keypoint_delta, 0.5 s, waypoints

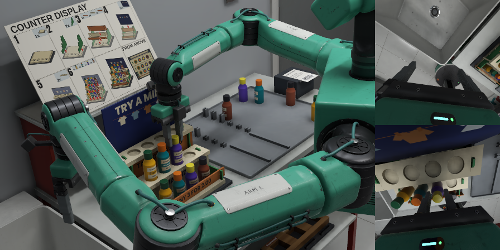R -100 767 1382, 1 100 0, 69 -1 72, 33. L -284 680 979, 0 100 0, 32 0 95, 110. Base. Camera 939, -4 46 89, 100 8 0

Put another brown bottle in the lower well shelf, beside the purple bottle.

R509448512502501498499501501 L500500500 B500500500
